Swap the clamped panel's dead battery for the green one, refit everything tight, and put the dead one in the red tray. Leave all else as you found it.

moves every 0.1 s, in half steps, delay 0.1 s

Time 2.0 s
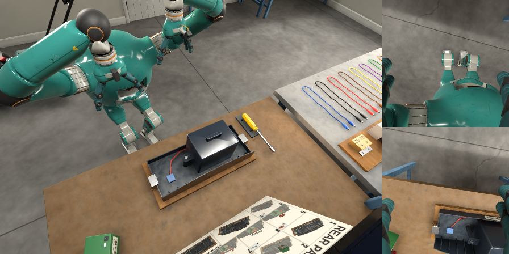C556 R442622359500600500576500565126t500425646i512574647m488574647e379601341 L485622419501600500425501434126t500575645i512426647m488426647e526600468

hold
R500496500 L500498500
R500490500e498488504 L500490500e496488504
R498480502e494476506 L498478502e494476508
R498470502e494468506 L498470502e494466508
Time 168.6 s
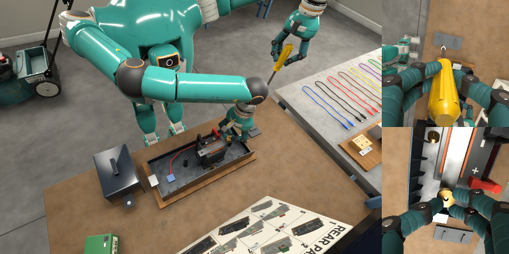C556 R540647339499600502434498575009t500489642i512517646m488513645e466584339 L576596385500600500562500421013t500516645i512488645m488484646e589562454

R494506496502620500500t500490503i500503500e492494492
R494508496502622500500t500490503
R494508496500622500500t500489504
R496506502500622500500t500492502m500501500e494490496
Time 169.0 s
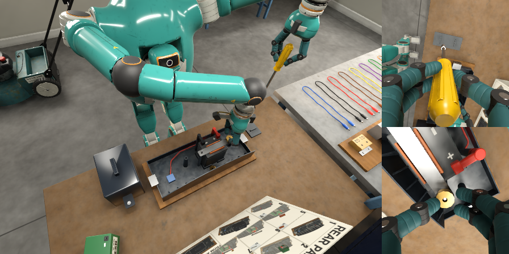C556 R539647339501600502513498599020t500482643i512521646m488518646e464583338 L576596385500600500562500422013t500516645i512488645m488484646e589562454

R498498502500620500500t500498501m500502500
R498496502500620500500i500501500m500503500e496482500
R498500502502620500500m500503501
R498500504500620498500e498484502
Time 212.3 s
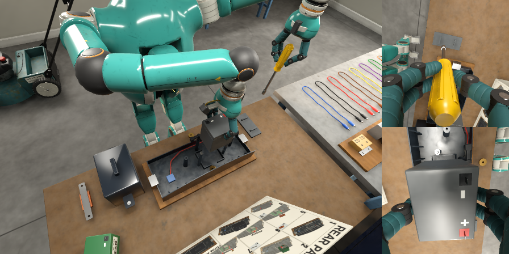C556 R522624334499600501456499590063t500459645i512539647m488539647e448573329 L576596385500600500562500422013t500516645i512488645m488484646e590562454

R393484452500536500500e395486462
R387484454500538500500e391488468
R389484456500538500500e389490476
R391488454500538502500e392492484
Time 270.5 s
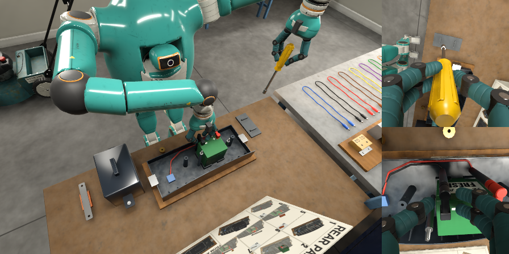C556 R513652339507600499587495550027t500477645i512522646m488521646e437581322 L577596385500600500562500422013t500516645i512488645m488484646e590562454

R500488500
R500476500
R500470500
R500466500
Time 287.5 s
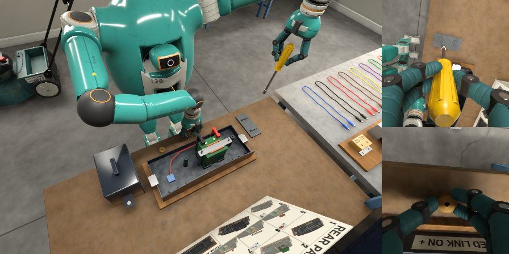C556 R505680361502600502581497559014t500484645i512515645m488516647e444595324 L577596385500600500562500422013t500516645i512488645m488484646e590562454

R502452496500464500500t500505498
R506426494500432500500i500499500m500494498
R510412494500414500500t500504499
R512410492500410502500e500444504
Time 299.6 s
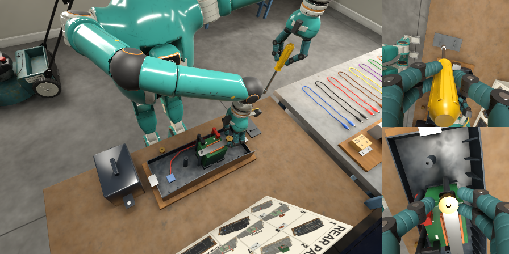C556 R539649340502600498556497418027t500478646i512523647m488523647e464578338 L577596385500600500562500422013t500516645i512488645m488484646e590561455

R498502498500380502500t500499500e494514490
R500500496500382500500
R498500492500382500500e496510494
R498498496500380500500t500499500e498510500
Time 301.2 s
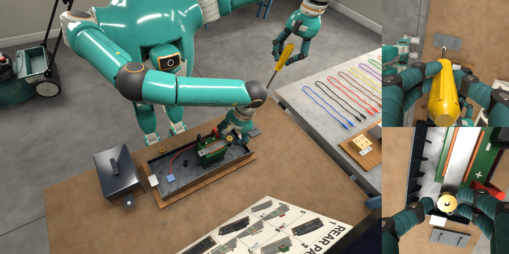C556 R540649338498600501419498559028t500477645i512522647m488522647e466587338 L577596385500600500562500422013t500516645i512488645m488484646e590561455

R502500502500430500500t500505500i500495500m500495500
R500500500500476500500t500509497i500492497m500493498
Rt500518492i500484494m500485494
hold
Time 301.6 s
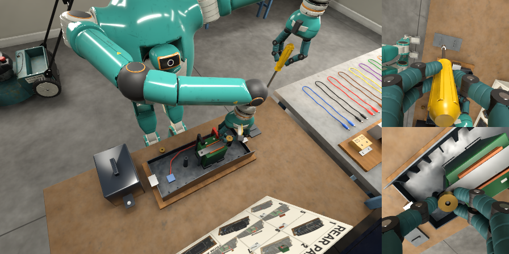C556 R540649339498600500400498509016t500483645i512518647m488516647e466587339 L577596385500600500562500422013t500516645i512488645m488484646e590562454

R500498498500510500500t500516493i500485494m500487495
R500498496500550500500t500517493i500484494m500487495
R500498496500594500500t500515494i500485495m500488496
R498498496500616500500t500517493i500483494m500486495e496494498
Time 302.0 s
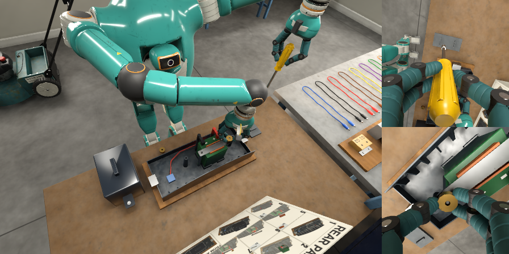C556 R540649339498600501406498534014t500484645i512517647m488515646e466587339 L577596386500600500562500422013t500516645i512488645m488484646e590562454

R496500496500620500500t500517492
R496500498500620500500i500484494m500487495
R496500498500618500500t500516493i500486495m500489496e492490492
R494500500500618500500t500514494i500487495m500490496
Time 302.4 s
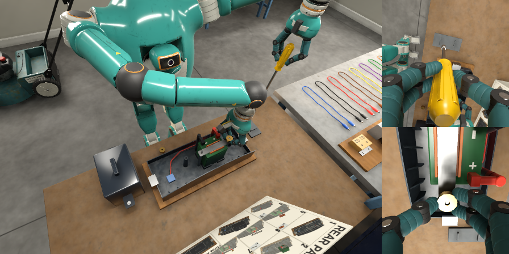C556 R540649338499600502468498595014t500484645i512516647m488514646e465586337 L577596385500600500562500422013t500516645i512488645m488484646e590562454

R494500502500620500500
R494500502500618500500t500513495i500488496m500491497e490488494
R494500504502618500500
R494500506502620500500
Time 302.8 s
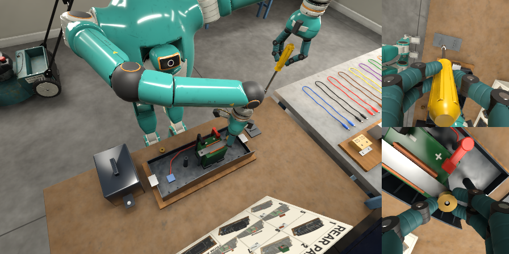C556 R539649338502600502554498584015t500484645i512516647m488515646e463584336 L577596385500600500562500422013t500516645i512488645m488484646e590562454

R496500506500620500500e496486500
R498500508500618500500t500512495i500489496m500491497
R498500508500618500500m500492497
R500500508502620500500t500511495i500490496e502484506
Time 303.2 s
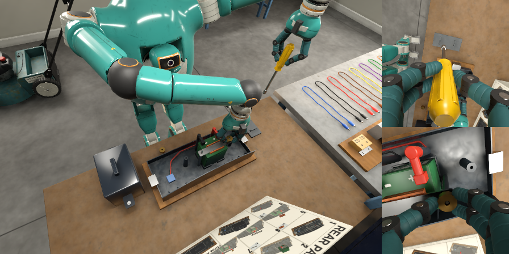C556 R538649338503600500599498510015t500484645i512516647m488515646e463582336 L577596385500600500562500422013t500516645i512488645m488484646e590562454

R500500508502618498500e504480508
R502500508500618498500t500511496e506484508
R504500508500618500500t500513495i500489496m500491497e510488510
R504500506500618500500t500514494i500488495m500490496e512490512
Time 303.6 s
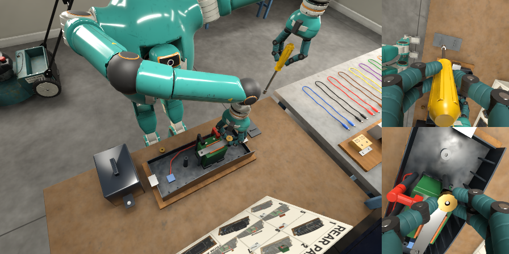C556 R538649339502600498577497436015t500484645i512516647m488515646e463579337 L577596385500600500562500422013t500516645i512488645m488484646e590561454

R506500506500618498500i500488496
R506500504500620498500e510490514
R506500502502620498500t500511496i500491497m500492497
R506500500500618500500t500503499i500497499m500497499e512490514
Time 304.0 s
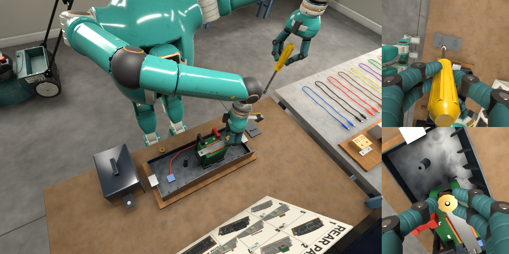C556 R539649340500600497487497401015t500484645i512517647m488515646e466576340 L577596385500600500562500422013t500516645i512488645m488484646e590561454

R506500500500602500500t500499500i500501500m500501500
R504500500500520500500t500498500i500502500m500502500
R500500502500430500500t500496500i500503500m500503500e494502496
R498500502500388500500t500496500i500504500m500503500
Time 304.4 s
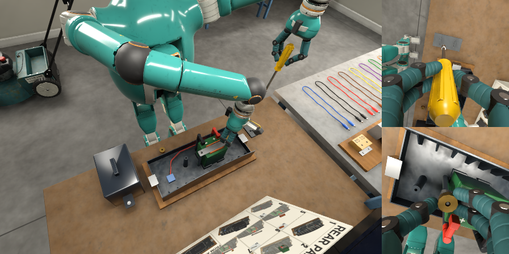C556 R539649340498600498443497418018t500482645i512518647m488518647e467576341 L577596385500600500562500422013t500516645i512488645m488484646e590562454

R498500502500382500500t500496500i500504499m500505499
R496502500500382500500m500504500e490510486
R496500500500380500500i500501500
R498498498500380500500t500499500
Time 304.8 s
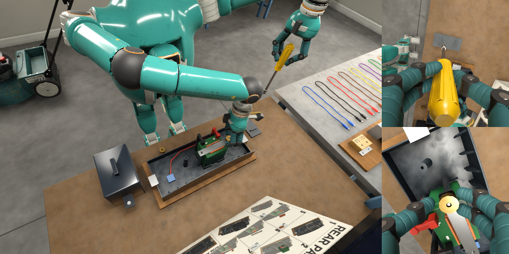C556 R539649340501600497536497407027t500478645i512522646m488522646e464578338 L577596385500600500562500422013t500516645i512488645m488484646e590562454

R498500498500380502500e494512492
R498502498500380502500
R498500498500382500500
R498502496500382500500t500498501e496512494
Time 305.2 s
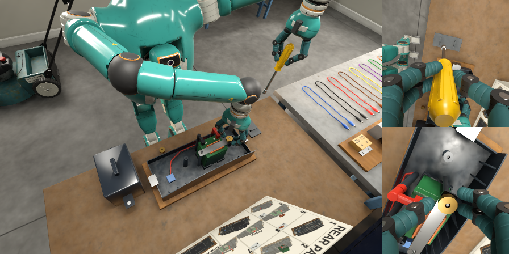C556 R539649339502600499596497471028t500477645i512522647m488523647e463581336 L577596386500600500562500422013t500516645i512488645m488484646e590562454

R500500496500382500500t500499501
R502500498500380502500
R502500498500380502500e504510502
R502500498500380500500
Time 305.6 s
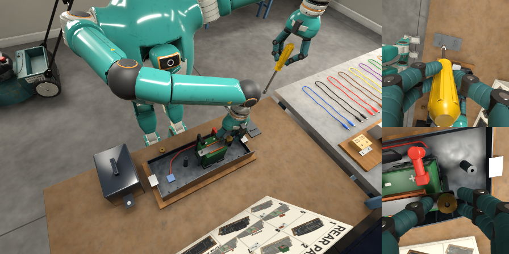C556 R538649339502600501588497547029t500476646i512522647m488523647e463583336 L577596385500600500562500422013t500516645i512488645m488484646e590562454

R502500498500380500500
R502500498500380500500e508508506
R504500500500382500500
R504498500500382500500
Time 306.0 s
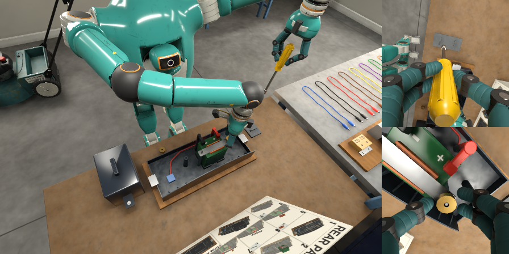C556 R539650338501600503518497598029t500476646i512522647m488523647e464585337 L577596385500600500562500422013t500516645i512488645m488484646e590562454

R504502502500380500500e508506508
R504500500498382500500
R502498502498382500500t500505500i500495500m500496500
R502502504500380500500t500506500m500495500e506504504
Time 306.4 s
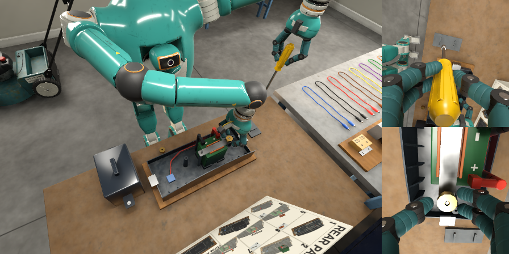C556 R540649338498600501426498568029t500476646i512522647m488523647e466587338 L577596385500600500562500422013t500516645i512488645m488484646e590561454

R502502502500388500500t500506500i500495500m500495500
R500500500500430500500t500504500i500499500m500495500
R500500500500476500500t500504498i500496498m500498499
R500500500t500510495i500491496m500493497
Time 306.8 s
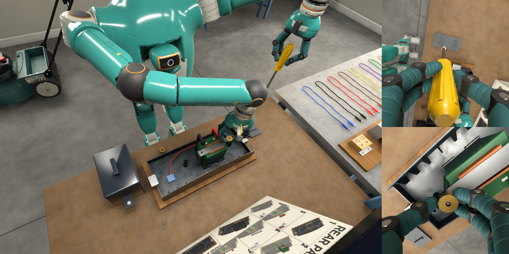C556 R540649339498600500400498509018t500483646i512519647m488517647e466588339 L577596385500600500562500422013t500516645i512488645m488484646e590561454

Rt500509496i500491497
R500498500500508500500t500511496i500490497m500491497
R500498500500550500500t500514494i500487496m500489496
R498498500500594500500t500515493e498492498
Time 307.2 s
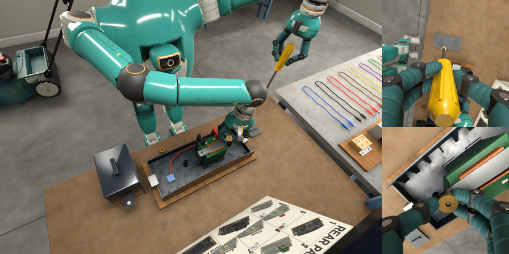C556 R540650339498600500401498511014t500485644i512517646m488516646e466588339 L577596385500600500562500422013t500516645i512488645m488484646e590561454

R498498500500616500500t500515493i500487495m500488496
R496498500500618500500t500516493
R496498500500620500500t500517492i500486495m500488496e492492494
R496498500500620500500t500519491m500487495
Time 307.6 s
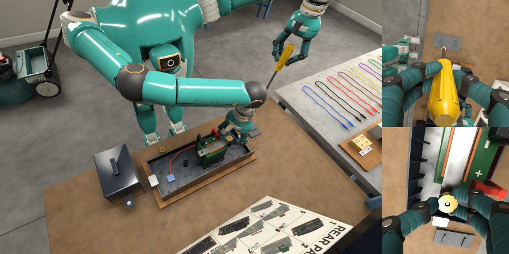C556 R539650338499600502448498585013t500485645i512516646m488515646e465586338 L577596385500600500562500422013t500516645i512488645m488484646e590562454

R496498502500618500500i500486495
R496500504500618498500t500517492i500487495m500488495e490490492
R496500504500620498500t500516493m500489496
R496498506502620500500i500488496m500490496
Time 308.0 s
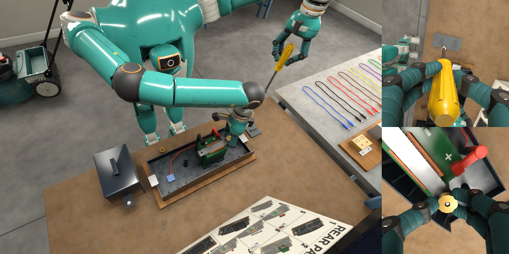C556 R539650338501600502534498594013t500485645i512515646m488515646e463585336 L577596385500600500562500422013t500516645i512488645m488484646e590562454

R496500506502618500500t500515493i500489496e496486498
R498500506500618500500t500515494
R498498508500620500500t500514494m500491496
R498500508500620498500i500490496e500486502
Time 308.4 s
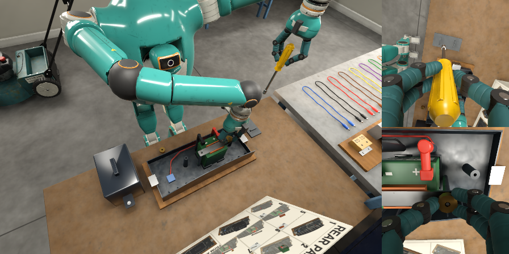C556 R538650339502600500595498532013t500485645i512515646m488515646e463582336 L577596385500600500562500422013t500516645i512488645m488484646e590562454

R500500508500618498500e502482506
R502500508502618500500e506484508
R502500508502620500500
R504498506500618500500t500514494i500488496m500489496
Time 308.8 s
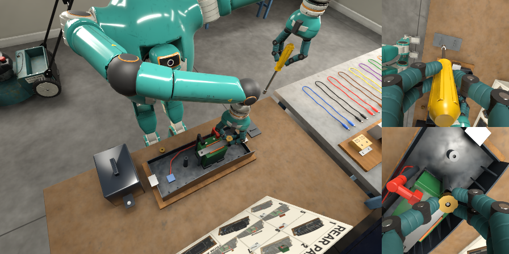C556 R538650339502600499584498445013t500485644i512516646m488516646e463579337 L577596385500600500562500422013t500516645i512488645m488484646e590562454

R504498506500618498500e510486512
R504500504500620498500t500515493i500487495m500488496
R504500502500620500500
R504500502500618500500t500511495i500490496m500491497e512488514
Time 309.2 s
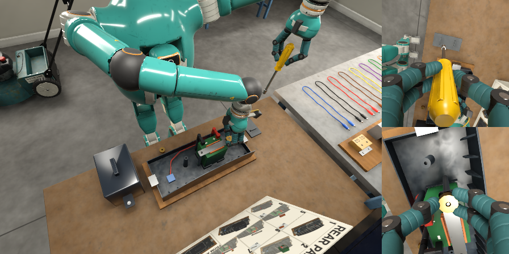C556 R539650340500600498509498400013t500486644i512516646m488516646e465577340 L577596385500600500562500422013t500516645i512488645m488484646e590561454

R504498500500618500500t500504499i500496499m500497499
R504498500500602500500t500499500i500501500m500501500
R500500500500520500500t500498500i500502500m500502500
R498500502500430500500t500497500i500503500m500503500e494500494
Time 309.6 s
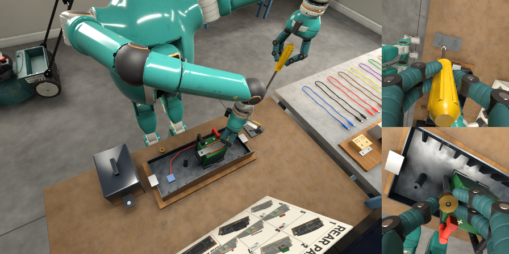C556 R540650340498600498439498421016t500484645i512518647m488517646e467576341 L577596385500600500562500422013t500516645i512488645m488484646e590562454

R498500502500390500500t500496500i500504500m500504500
R498500500500382500500t500496500m500504500
R498500500500380500500e488508488
R496500498500380500500t500499500
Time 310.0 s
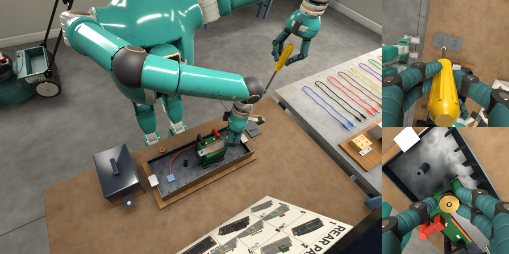C556 R539650340500600498515498401024t500480645i512522647m488521646e465578339 L577596385500600500562500422013t500516645i512488645m488484646e590562454

R496498498500382500500t500499500
R496502498500382500500t500498500m500499500e492512490
R498502498500382500500m500500501
R500500498500380500500t500498501
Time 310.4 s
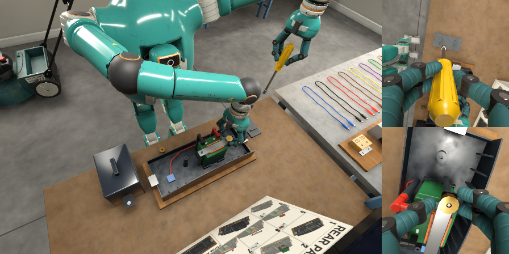C556 R538650340503600499587497450026t500479645i512522647m488522646e463580337 L577596385500600500562500422013t500516645i512488645m488484646e590561454

R498502496500380502500t500497501e498512496
R500498496500380500500
R502498496500382500500
R502500484498382498500e502510500
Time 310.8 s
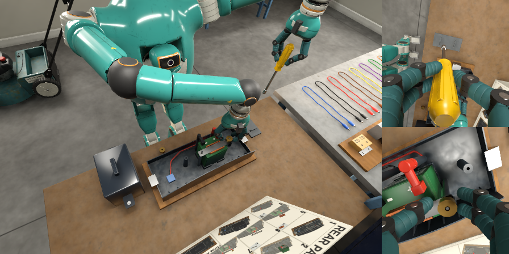C556 R538650341502600503593497537030t500475646i512522647m488522647e463584336 L577596386500600500562500422013t500516645i512488645m488484646e590562454

R507500474496380496500t500503499e504506502
R517500464496378494500e506508504
R521502470498378498500e512510508
R508504498498376500500t500499500e510510506
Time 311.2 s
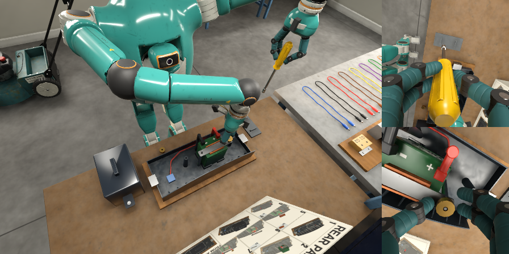C556 R539650338501600503530497595028t500477645i512522647m488522647e464586337 L577596385500600500562500422013t500516645i512488645m488484646e590562454

R500494504498378498500e506504506
R500496504500380500500
R504504502500380500500
R504504500500380500500t500503501i500496500m500495500e506504502
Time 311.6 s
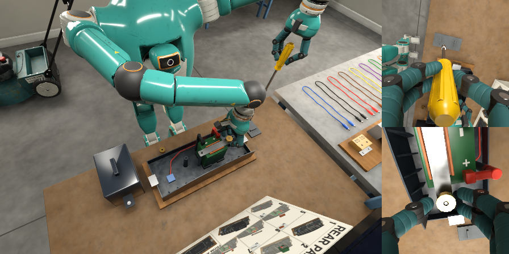C556 R539649339498600502443497582028t500476645i512522647m488522647e466587338 L576596386500600500562500422013t500516645i512488645m488484646e590561454

R502500502500380500500t500504500i500495500m500494499
R502498504498390500500t500505500i500498500m500494499
R500498498498432500500t500505500i500497499
R500500488498474500500t500509497i500486496m500493498
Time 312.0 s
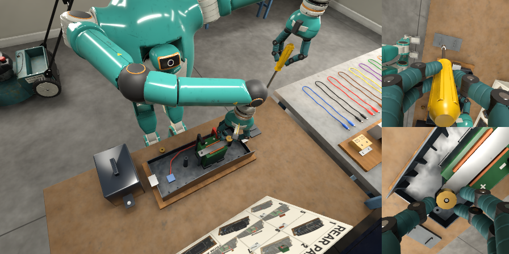C556 R540650341497600501401497514024t500480645i512528649m488517646e467588339 L577596386500600500562500422013t500516645i512488645m488484646e590562455

Rt500521490i500474491m500484493
Rt500531481i500463485m500475488
Ri500463484
Rt500524485i500465485m500490495
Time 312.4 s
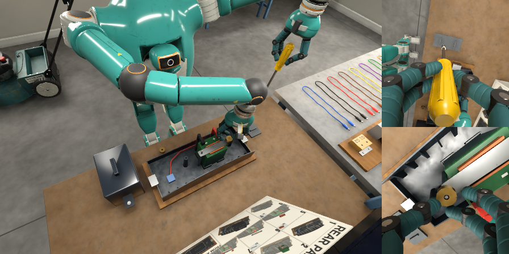C556 R540650342497600502400497509004t500491641i512525648m488499639e467589339 L577596386500600500562500422013t500516645i512488645m488484646e590562454

Rt500517490i500470488m500495499
Rt500488506i500493500m500516508
Rt500485507i500493500
R499496470496512498500t500484507i500493499
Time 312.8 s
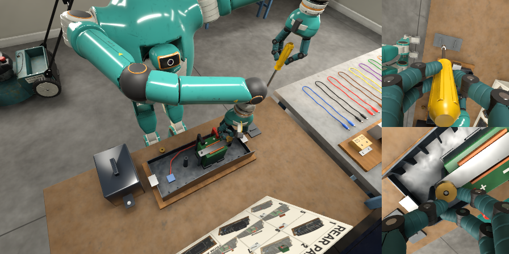C556 R540650343497600502400496509003t500492642i512520648m488504642e467588339 L577596386500600500562500422013t500516645i512488645m488484646e590561455

R499500472496554498500t500488504i500489497e494490494
R497500474496596498500t500498500i500487496e492490494
R496500480496612500500t500504498i500486495e492494494
R498500490498616500500i500486495m500501500e492494494
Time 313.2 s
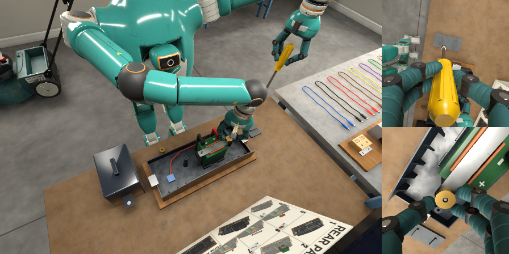C556 R539650339498600502416497554021t500479647i512520648m488514646e466587338 L577596385500600500562500422013t500516645i512488645m488484646e590561454

R498500496498618498500t500504499i500488496e492494492
R498498496498618498500t500504499i500491497
R498498498500616500500
R498500500502614500500t500504499m500497499e494490494
